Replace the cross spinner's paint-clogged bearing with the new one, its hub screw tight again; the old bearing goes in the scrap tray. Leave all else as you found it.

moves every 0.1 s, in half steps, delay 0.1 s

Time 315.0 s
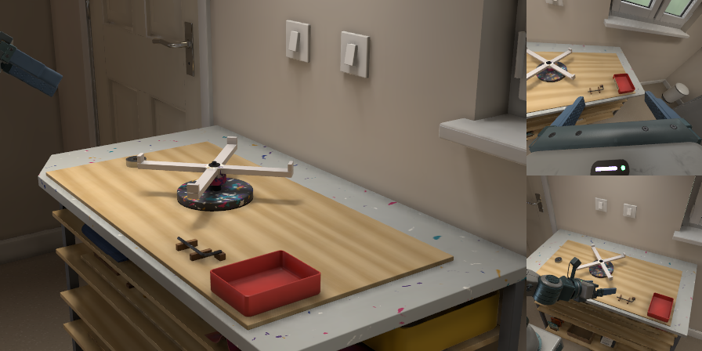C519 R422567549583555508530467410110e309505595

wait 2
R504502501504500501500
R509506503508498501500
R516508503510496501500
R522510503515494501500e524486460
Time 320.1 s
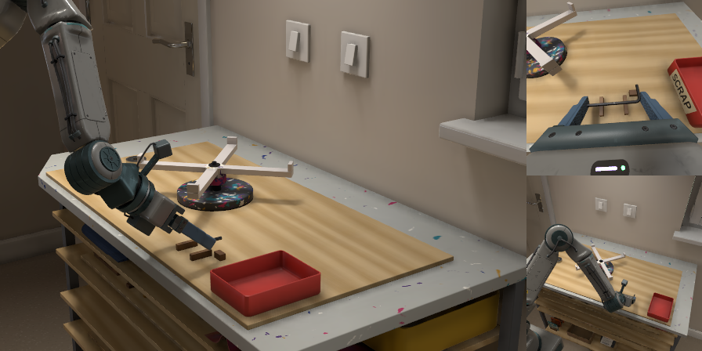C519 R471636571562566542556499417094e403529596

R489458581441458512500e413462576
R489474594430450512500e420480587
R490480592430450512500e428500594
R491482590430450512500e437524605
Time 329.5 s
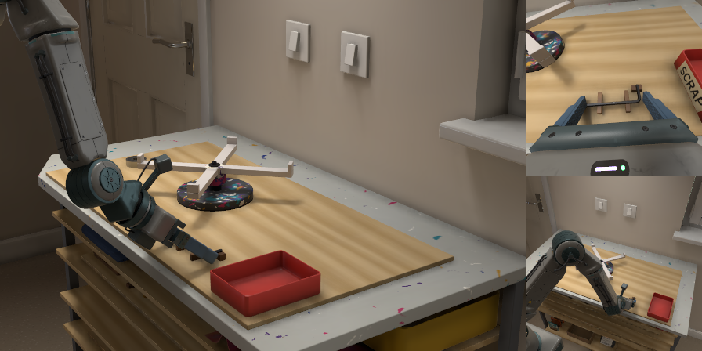C519 R471642572562565543557500418104e403526570

R501442503500502500497
R501412511499502504500
R502396524497502508488
R504408550492506516500
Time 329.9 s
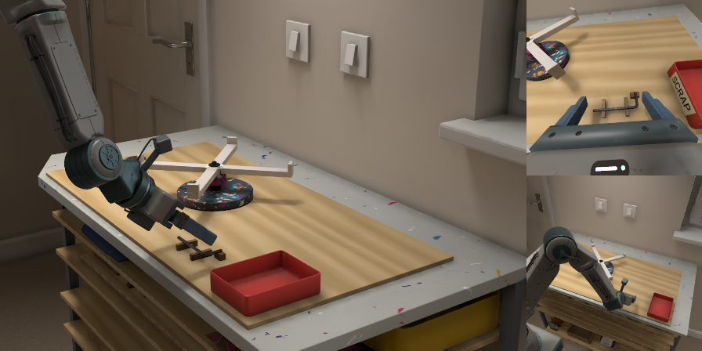C519 R471634572562565543557500418101e395518571

R506430576487508525485
R509460592486510529500e456480561
R509482592486512529500e481498574
R508498594485514531484
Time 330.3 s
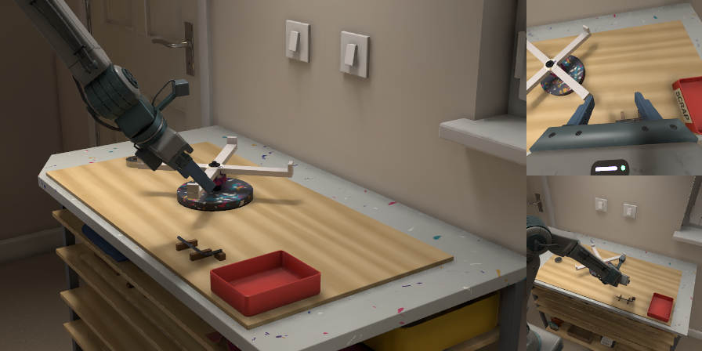C519 R472616586552578534552502415074e380510580

R506502599485514533500
R506504606482514534485
R504504611481514538500
R504504618480514540486
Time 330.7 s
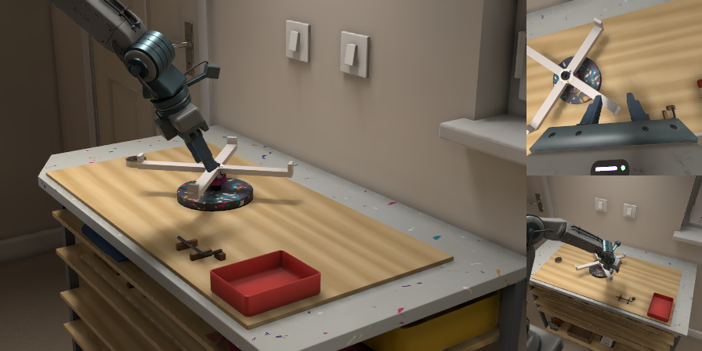C519 R474616607534592520543503410043e381514601

R504504618482514540500
R503506611483514537495
R501516583487512527500
R499526552492508518500
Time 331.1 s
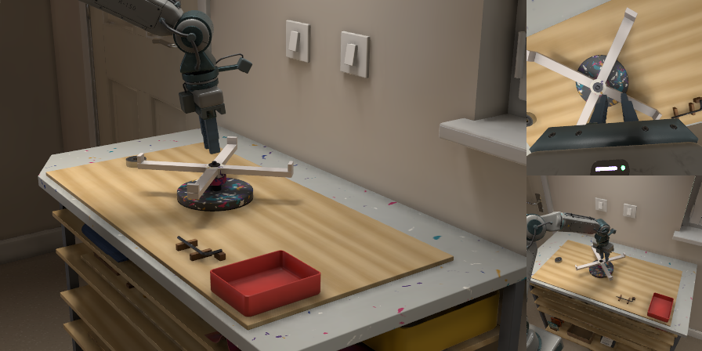C519 R475616628511599506534502406024e388529622

R499520523
R500508506
hold
hold
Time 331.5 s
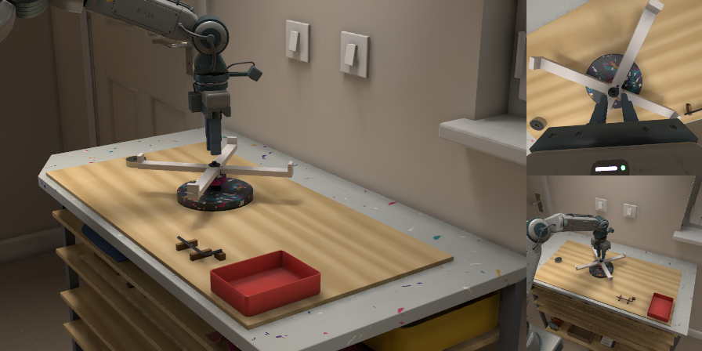C519 R475620638500600500529500404024e392537626

hold
hold
R502514501500500500496
R502528501500500500495
R502530501
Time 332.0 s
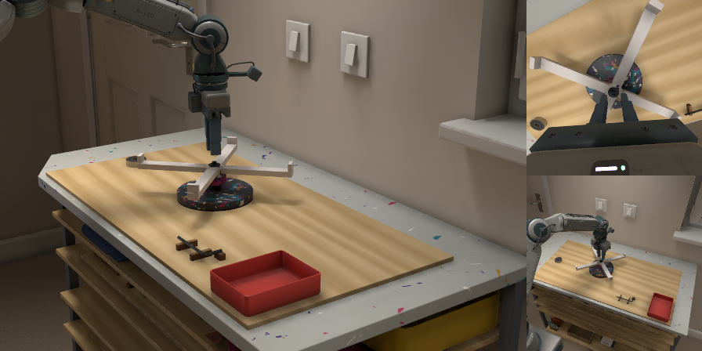C519 R475621638500600500529500404020e392537626

R500522500
R498512499
hold
R500500500
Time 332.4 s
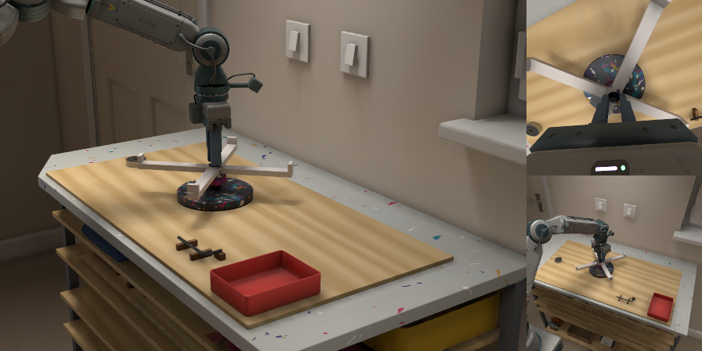C519 R476626638500600500529500404019e393539627

hold
R500500500499500502488
hold
hold
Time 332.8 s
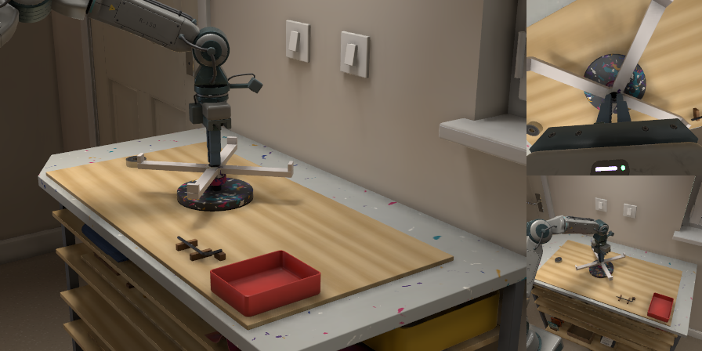C519 R475626638500600500530500404008e393539627

hold
R501500498501492498500
R501500498501452498500
R501500498500408500500
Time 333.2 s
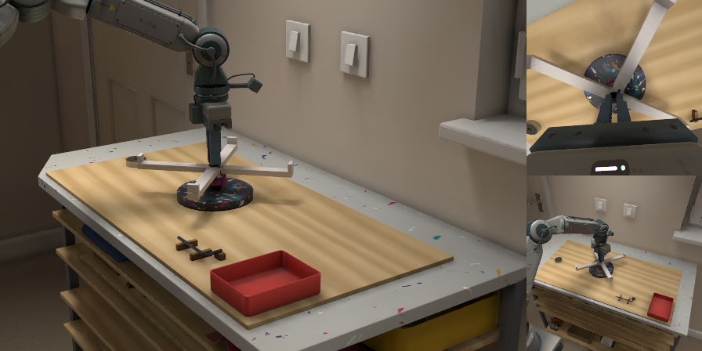C519 R475626638500600500536500407008e393539627

R501500498500386500500
R501500498500382500500
R501500498500382500500
R501498498498382499500
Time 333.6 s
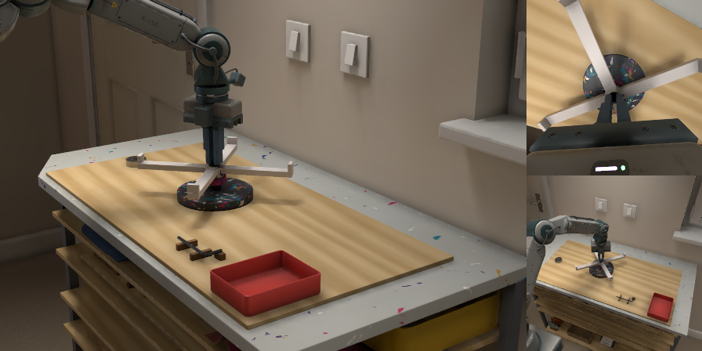C519 R475626638500600500593500462008e395536622

R501498498500380500500
R501498498500380500500
R501498498501382498500
R501498498501382498500
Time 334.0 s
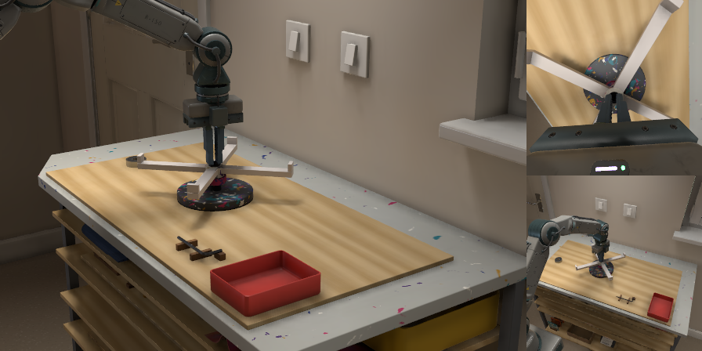C519 R475626638500600500588500547008e398534615

R501498498500382500500
R501498498500380500500
R501498498501380498500
R501498498501382498500
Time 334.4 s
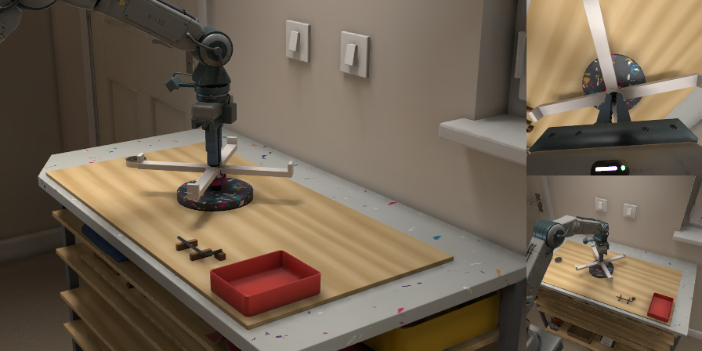C519 R476626638500600500521500598008e401533609

R501498498500382500500
R501498498500382500500
R501498498501382498500
R501498498501382498500
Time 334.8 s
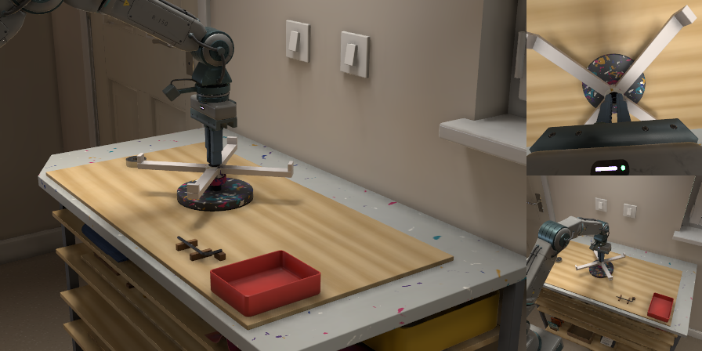C519 R476626638499600500439500579008e404533603

R501498498501380498500
R501498498501380498500
R499498497501382498500
R499498497501382498500
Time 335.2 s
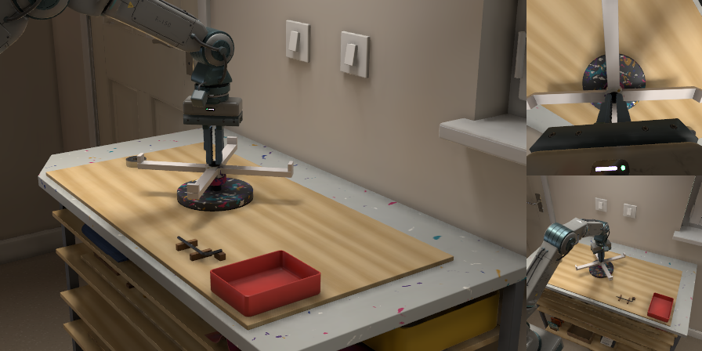C519 R476626638500600500400500503008e407534597

R499498497501382498500
R499498497501382498500
R499496497501380498500
R499496497501380498500
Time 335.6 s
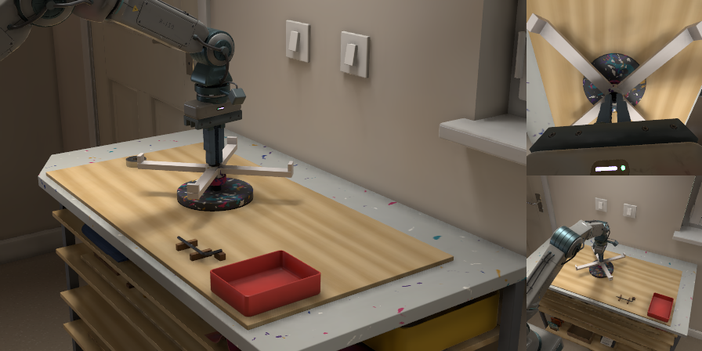C519 R476626638500600500433500426008e410535591

R499496497501382498500
R499496497501382498500
R499496497501382498500
R499496496501388498500
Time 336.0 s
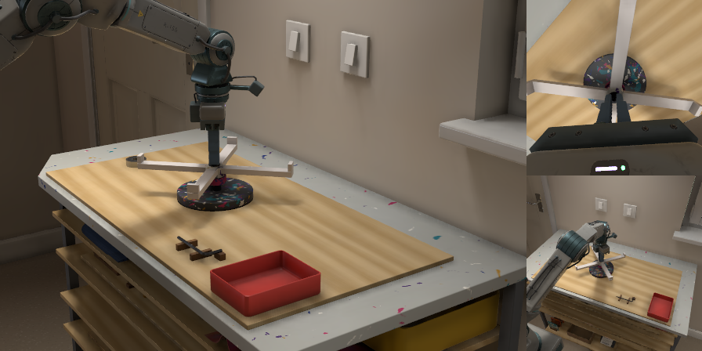C519 R476626638500600500514500401008e413538585

R499496496501430498500
R499496497500474500500
hold
hold
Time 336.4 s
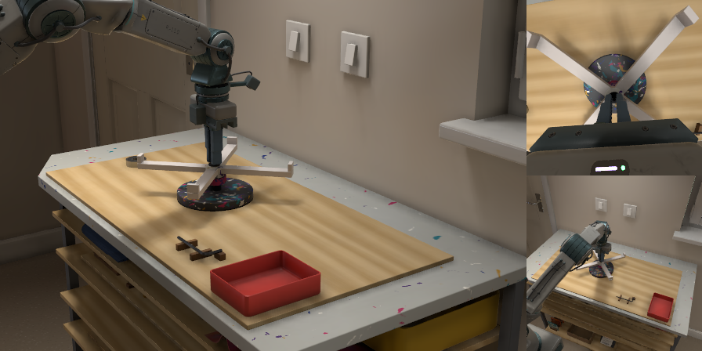C519 R476626638500600500554500416008e415540582

R500498500500500500500
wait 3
R500500500500500500500
hold
hold
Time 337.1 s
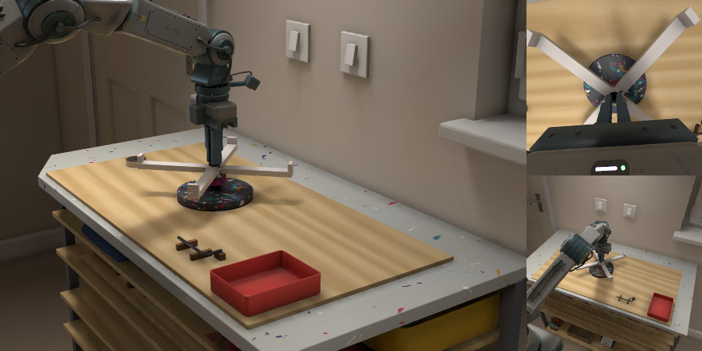C519 R476626638500600500555500417008e415540582

hold
R500500500500502500511
hold
hold
R498498499497532501500
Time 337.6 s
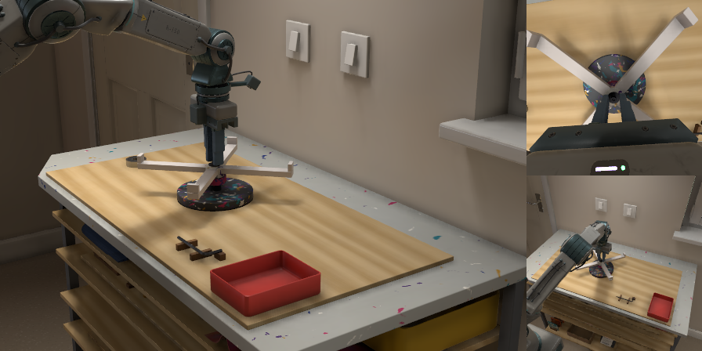C519 R476626638500600500555500416019e415540581

R499492497497580501500
R498492499499610502500
R500496500499618502500
R500500500499618502500
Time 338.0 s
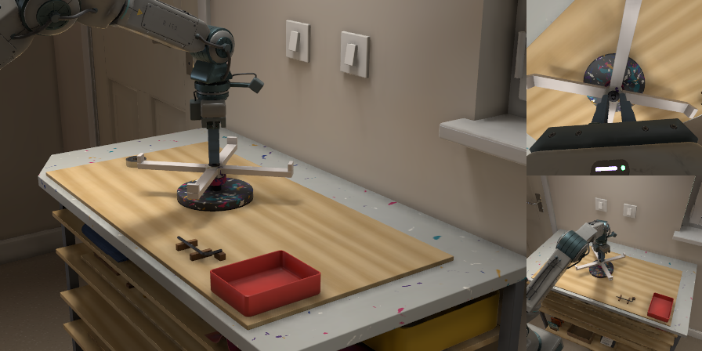C519 R476625638500600500499500400019e413538585

R499498502499618502500
R500498500499620502500
R502500501497620501500
R500500500497618501500
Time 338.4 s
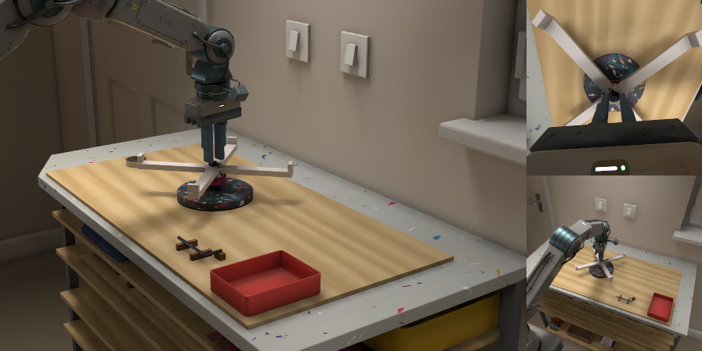C519 R476624638500600500422500437019e409535591

R500500500499618502500
R500500500500618500500
R500500500500618500500
R497500501499618502500
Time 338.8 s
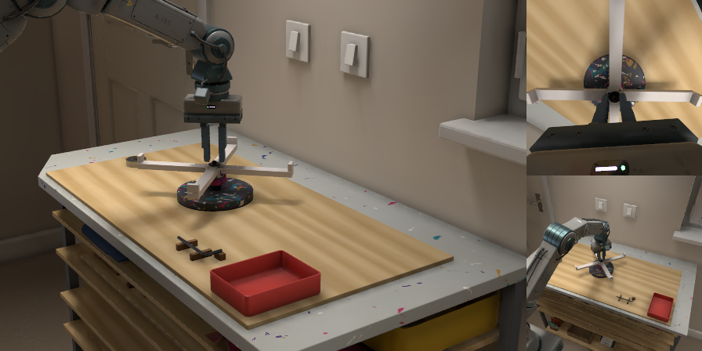C519 R476625638500600500400500508019e406533597

R500500500499620502500
R502500501499620502500
R500500500499618502500
R500500500499618502500
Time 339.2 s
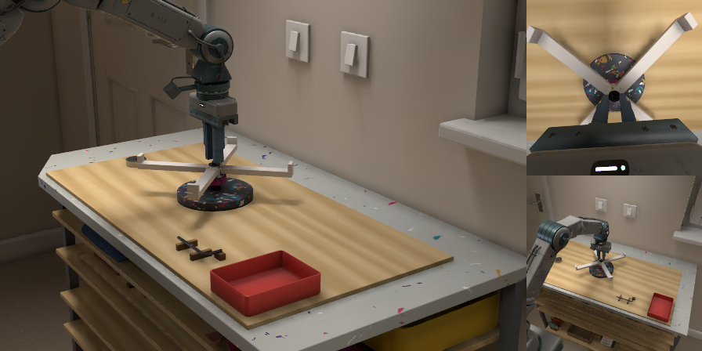C519 R476624638500600500452500588019e403532603

R500500500499618502500
R500500500500618500500
R500500500500618500500
R500500500500618500500
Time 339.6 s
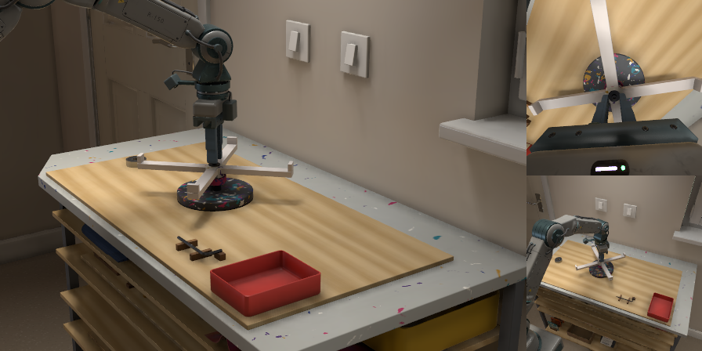C519 R476624638500600500536500593019e400533609

R500500500499618502500
R500500500499620502500
R500500500500620500500
R500502500500618500500
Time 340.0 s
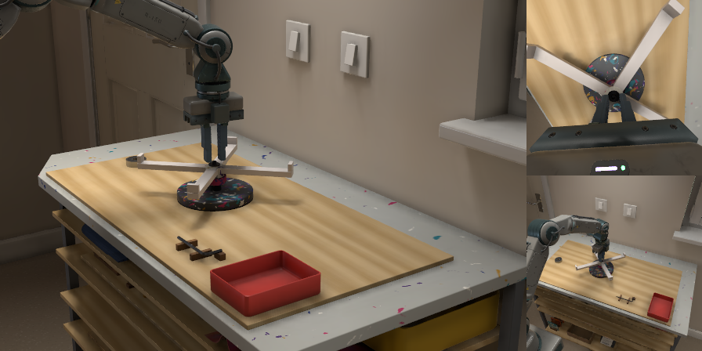C519 R476624638500600500595500532019e398534616

R500504500500618500500
R500504500500618500500
R500504500500618500500
R500502500500618500500
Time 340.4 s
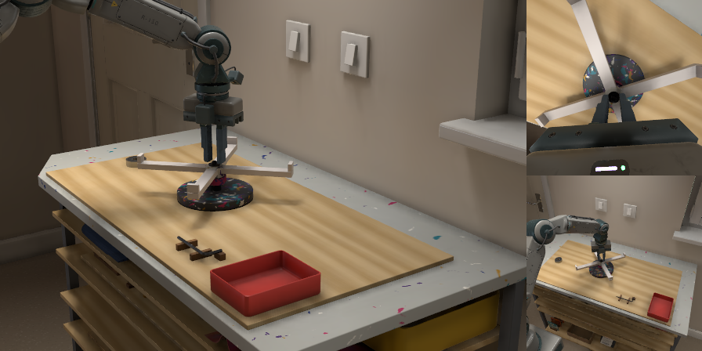C519 R476625638500600500586500448019e395536622

R500502500500618500500
R500500500500588500500
R501500498500542500500
hold
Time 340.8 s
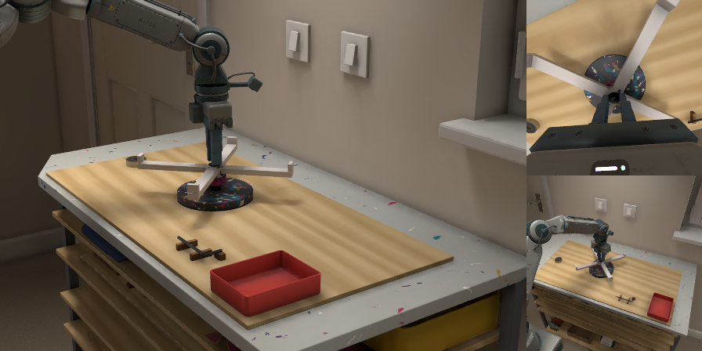C519 R476625638500600500534500406019e393539628

hold
R500500500500500500488
hold
hold
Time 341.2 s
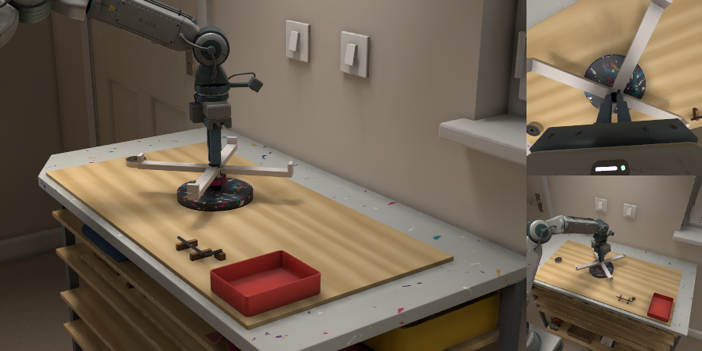C519 R476625638500600500529500404009e393539628

hold
R501500498500498500497
R501500498500468500500
R501500498500424500500
R501500498500392500500
R501500498498382499500
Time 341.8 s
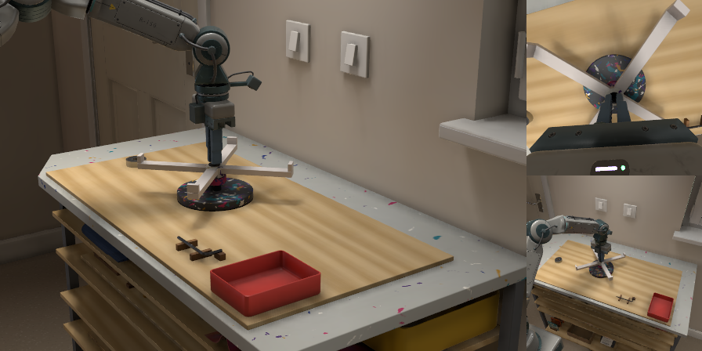C519 R476625638500600500553500415008e394538626

R501500498498380499500
R501500498500380500500
R501500498500382500500
R501500498501382498500
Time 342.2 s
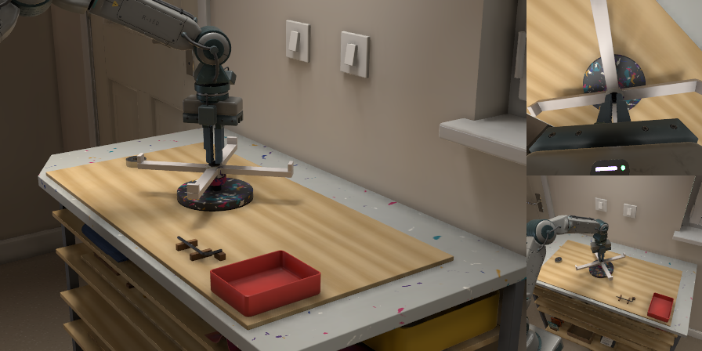C519 R476625638500600500599500486008e396536620

R503500499501382498500
R503500499500380500500
R503500499500380500500
R503500499501382498500
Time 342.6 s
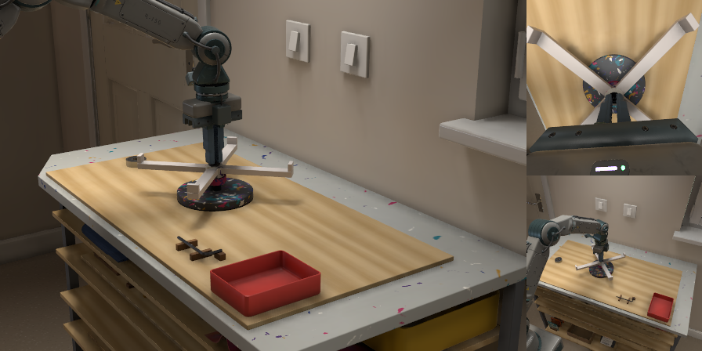C519 R475625638500600500575500567008e399534614

R503500499501382498500
R504500499501382498500
R504500499501380498500
R504500499501380498500
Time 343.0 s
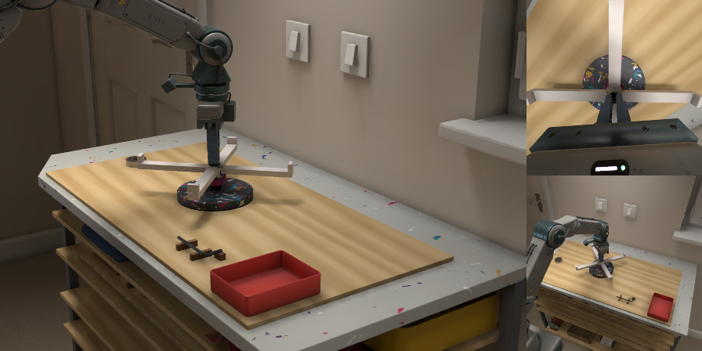C519 R475625638499600500497500600008e402533607

R504500499501382498500
R504500499501382498500
R504500501501382498500
R504500501501380498500
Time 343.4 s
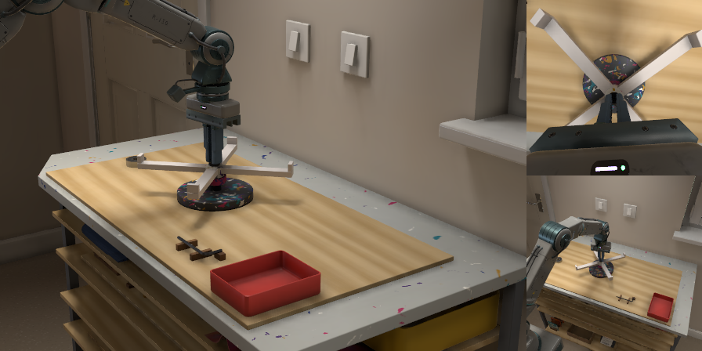C519 R475625638499600499422500562008e405533601

R504500501503380497500
R502500501503382497500
R502500501501382498500
R502500501501380498500
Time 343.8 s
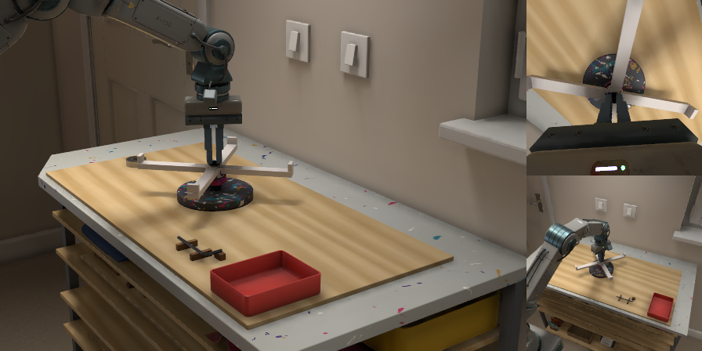C519 R476625638500600500402500480008e407534595

R502500501503380499500
R502500501503382499500
R502500501501382498500
R500500500501382496500
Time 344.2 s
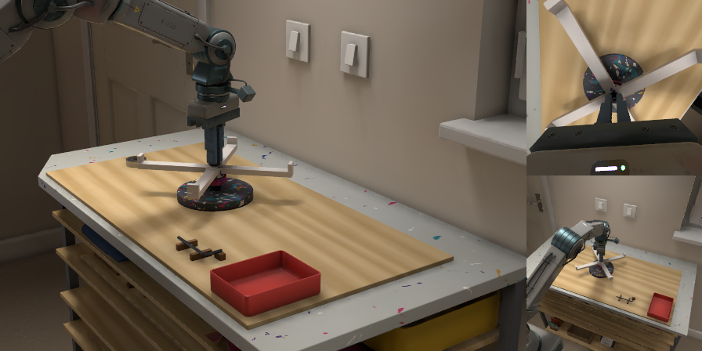C519 R476625638499600500453499412008e411536589

R500500500503380497500
R500500500503382499500
R501500498500412500500e515518475
R501500498500458500500
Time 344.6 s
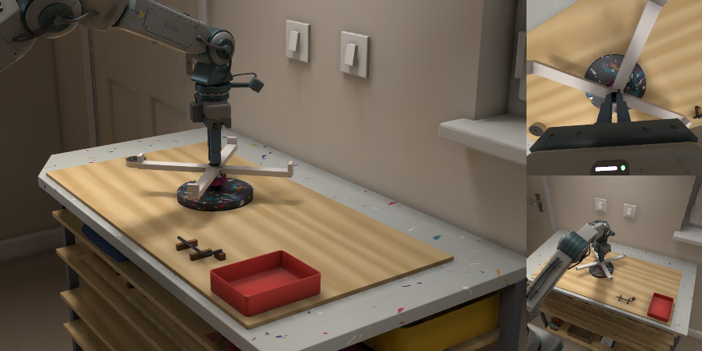C519 R476625638500600500537500407008e414539584

hold
hold
R501500498500502500511
hold
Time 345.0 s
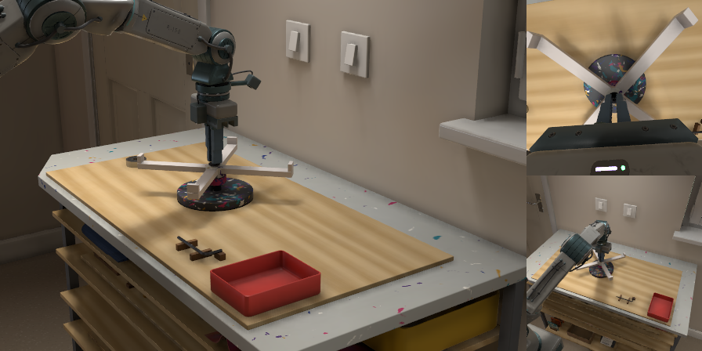C519 R476625638500600500554500416008e415541582

hold
hold
R499500502500512500500
R499496502500554500500
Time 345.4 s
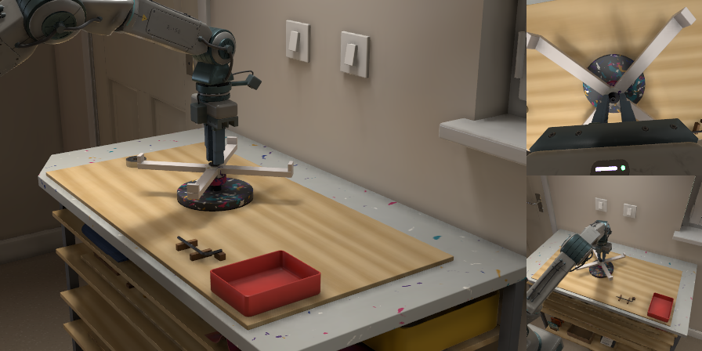C519 R476625638500600500554500416019e415541582

R500494500500594500500
R498496499499614502500
R500498500499618502500
R500500500499620502500
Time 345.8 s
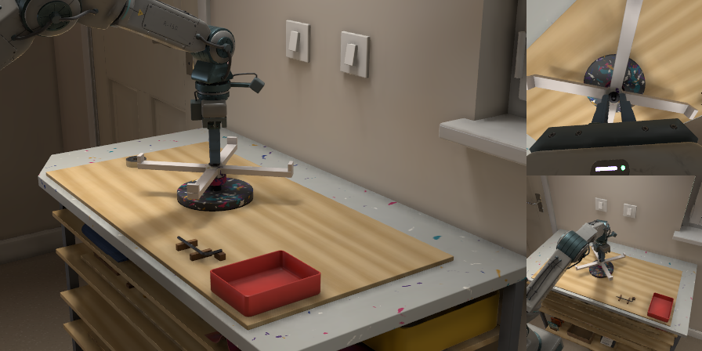C519 R476625638500600500510500400019e412538585

R500498500499620502500
R500500500499618502500
R500500500497618501500
R500500500497618501500
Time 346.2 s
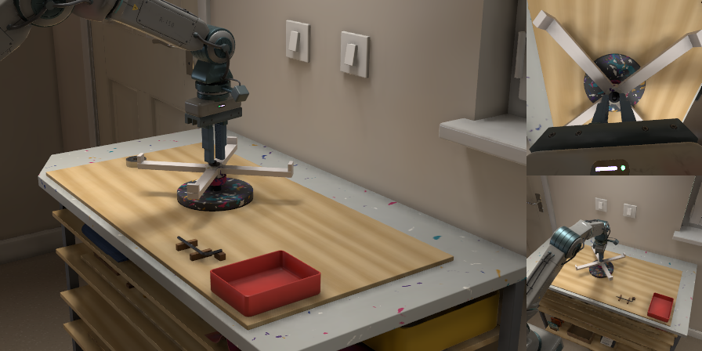C519 R476624638500600500430500429019e409535591

R499500502499618502500
R500500500499618502500
R500498500500618500500
R500498500500618500500
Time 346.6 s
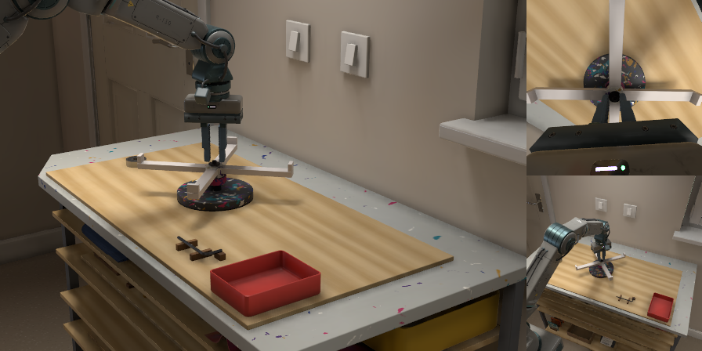C519 R476625638500600500400500508019e406533598

R500500500499620502500
R500502500499620502500
R500500500499618502500
R498500499499618502500
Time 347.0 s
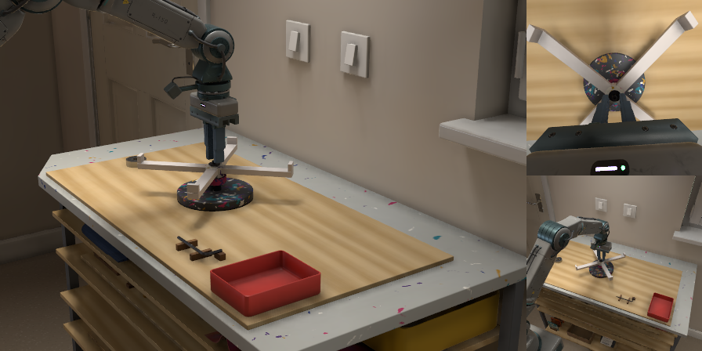C519 R476624638500600500452500588019e403533604

R501500498499618502500
R500500500500618500500
R500500500500618500500
R498500499500618500500
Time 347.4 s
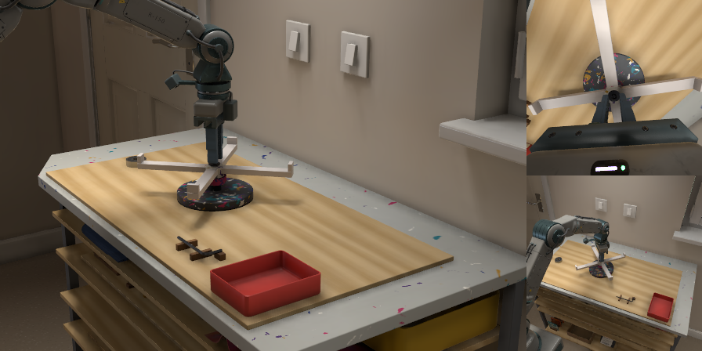C519 R476624638500600500536500593019e400533610

R500500500499620502500
R500500500499620502500
R500500500500618500500
R500502500500618500500
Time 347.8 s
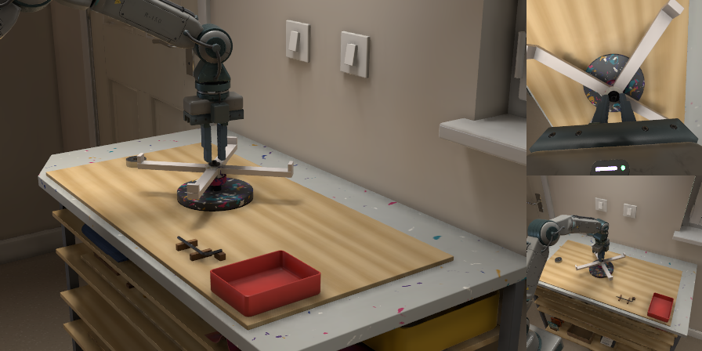C519 R476624638500600500591500542019e398534616

R500502500500618500500
R500504500500618500500
R498504499500618500500
R500502500500618500500
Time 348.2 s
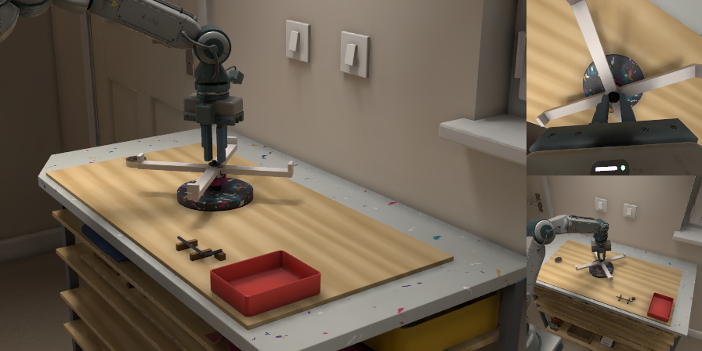C519 R476625638500600500591500458019e395536622

R500500500500608500500
R500500500500566500500
R501500498500524500500
R501500498
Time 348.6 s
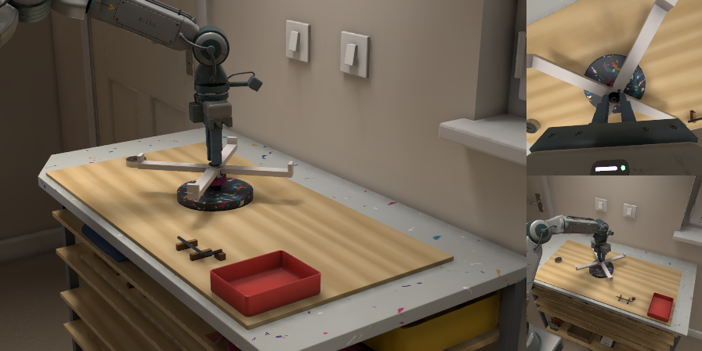C519 R476625638500600500531500405019e393539628

hold
R500500500500498500489
hold
R500500500
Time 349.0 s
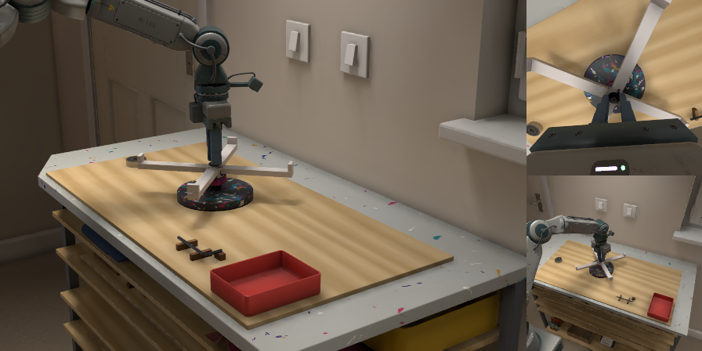C519 R476625638500600500529500404019e393539628

R501500498500500500497
R501500498500490500500
R501500498500448500500
R501500498500404500500
